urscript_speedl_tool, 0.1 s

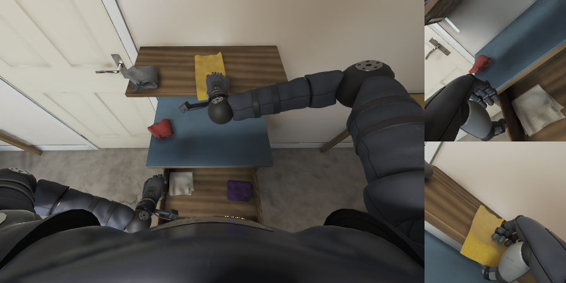R -3 470 470, -3 86 50, -5 -50 86, 51, tips 15 14 124, 21 79 126, 4 80 126, -13 80 121, -27 82 109. L -214 737 161, 0 98 21, 0 21 -98, 34, tips 15 -22 124, 21 -72 126, 4 -71 125, -13 -72 122, -27 -74 109. Base. Head 0 62. Camera 1601, 0 88 47, 100 0 0

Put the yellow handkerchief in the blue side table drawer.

speedl(in_tool([-0.001, -0.005, -0.004, 0.00, 0.00, 0.00]), a=5) # right
rq_move(121) # right
set_thumb([0.000, 0.000, 0.000]) # right
set_index([0.000, 0.000, 0.000]) # right
set_middle([0.000, 0.000, 0.000]) # right
set_ring([0.000, 0.000, 0.000]) # right
set_little([0.000, 0.000, 0.000]) # right
speedl(in_tool([0.000, 0.000, 0.000, 0.00, 0.00, 0.00]), a=5) # left
rq_move(163) # left
set_thumb([0.000, 0.000, 0.000]) # left
set_index([0.000, 0.000, 0.000]) # left
set_middle([0.000, 0.000, 0.000]) # left
set_ring([0.000, 0.000, 0.000]) # left
set_little([0.000, 0.000, 0.000]) # left
set_base([0.000, 0.000, 0.00])
set_head([0.00, 0.00])
